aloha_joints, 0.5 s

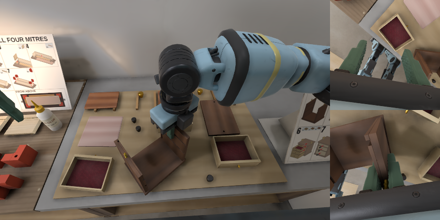R joints 117 22 -90 111 91 -90 54, 413 -40 147, 0 0 -100, 59 -80 1, 11. L joints 139 68 -87 127 -68 104 -88, 366 306 286, 0 0 -100, 52 -85 0, 60. Torso joints 415. Base. Head -3 50. Camera 186 -4 518, 64 -3 -77, -5 -100 0
[2.422, 1.195, -1.518, 2.211, -1.191, 1.819, -1.528, 0.55, 2.044, 0.375, -1.574, 1.946, 1.589, -1.572, 0.935, 0.10, 0.415, 0.000, 0.000, 0.000, -0.052, 0.873]

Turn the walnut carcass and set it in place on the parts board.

[2.426, 1.194, -1.515, 2.210, -1.187, 1.823, -1.525, 0.55, 2.046, 0.361, -1.567, 2.009, 1.601, -1.568, 1.468, 0.00, 0.414, 0.000, 0.000, 0.000, -0.054, 0.874]
